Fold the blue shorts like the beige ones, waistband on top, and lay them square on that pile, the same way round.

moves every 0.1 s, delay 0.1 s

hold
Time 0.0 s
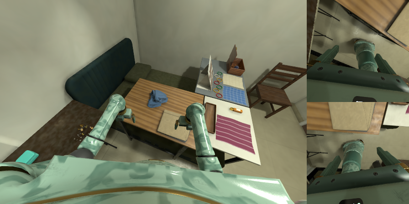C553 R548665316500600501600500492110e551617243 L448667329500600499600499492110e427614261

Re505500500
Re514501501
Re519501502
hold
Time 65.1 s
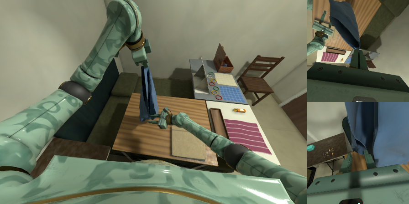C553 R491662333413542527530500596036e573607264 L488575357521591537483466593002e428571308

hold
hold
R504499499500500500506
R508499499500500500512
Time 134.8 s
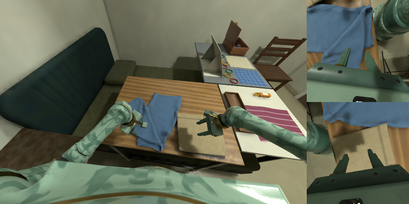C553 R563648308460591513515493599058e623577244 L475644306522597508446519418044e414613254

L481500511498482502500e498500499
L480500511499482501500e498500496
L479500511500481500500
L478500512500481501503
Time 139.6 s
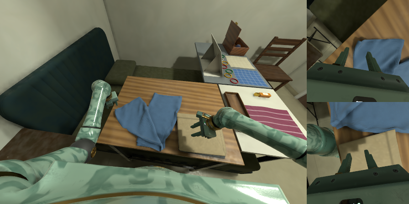C553 R551648304459591507514499599039e621580247 L425651350490598519589501545052e427611269

R461503486494499501500 L502518501500507500500
R462504486494499501490 L502519500500506501497
R462505486495499501500 L501520501500506501500
R463505487496500501491 L501521501500505500500
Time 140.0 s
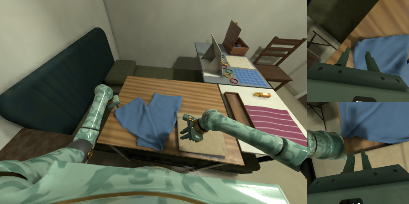C553 R535650298457590499513507599021e614587252 L426659350491598519593502537046e424611268

R463508487497500500500 L501521501500503500500
R464511488499500500496 L501522500
R467514490 L500522501
R470515491500500500495 L500521500500500500497
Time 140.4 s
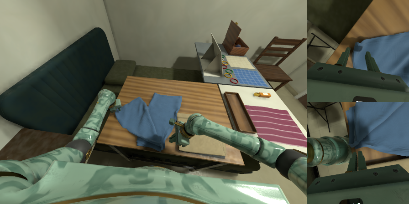C553 R519654293457590496513510599005e604594257 L426669351491598519594502533046e423610268

R476513492 L500517500500500500497
R483510494 L501513500
R491505497 L501507500
hold
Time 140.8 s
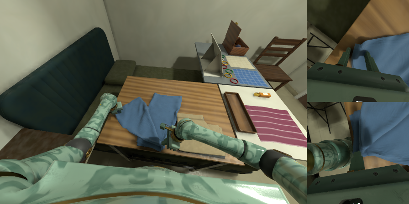C553 R510660290457590496513511599000e596600257 L426676351491598519594502533043e423610270

L500499500
hold
hold
L500500500500500500487
L500500500500500500472
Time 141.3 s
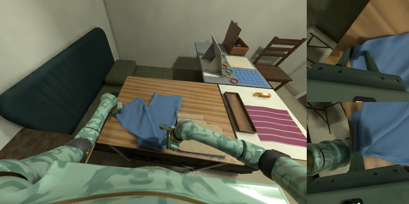C553 R510660290457590496513511599000e596600257 L426676351491598519594502533043e423610270

hold
hold
hold
L500500500500500500492
L500500500500500500492
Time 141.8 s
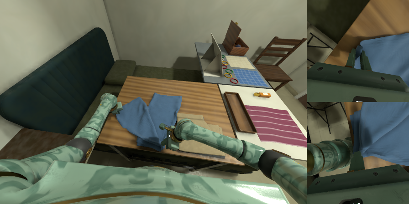C553 R510660290457590496513511599000e596600257 L426676351491598519594502533009e423610270

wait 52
R499500500
R498500500 L498500499 B500498500
R496500500 L495500499 B500496499
R494500500 L493499500 B500494499
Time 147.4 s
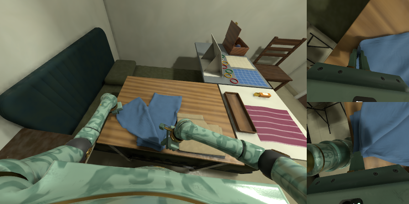C553 R510660290457590496513511599000e595600258 L426676351491598519594502533009e423610270

R492500501 L492499500 B500493498
R490499501 L489500500500499500500 B499491498
R488499501500499501500 L486500500 B499490497
R487500501 L485499499 B500488497
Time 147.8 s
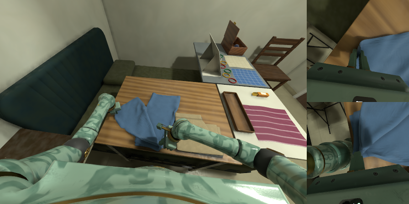C553 R506660290457590496513511599000e592601259 L422677351491598519594502534009e421609270

R486500501500499500500 L485499499 B500487497
R485499502 L483500500500499500500 B500486497
R483499502 L481499500 B499485497
R482499501 L481499500 B499484497
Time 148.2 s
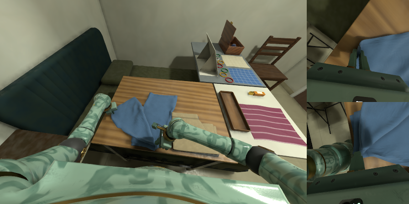C553 R500660291457590495511511599000e587603261 L415676351491598518594502534009e418608270

R482499501500499500500 L481499499500499500500 B499484496
R482499502 L480499499e487496500 B500483496
R482500502 L480500500e487495500 B500483496
R482500501500499500500 L481500500500499500500 B500484496
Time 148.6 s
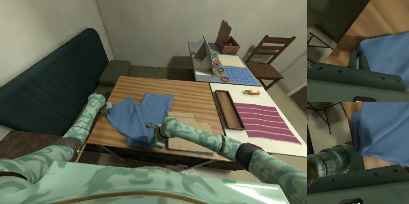C553 R492660292457590495510511599000e580604264 L407676351491598518593502536009e413607270

R483500501 L482499499 B499485496
R483499501 L482499499 B499485497
R485499501501499500500 L483500499 B499486497
R487499501 L484500499501499500500 B500487497
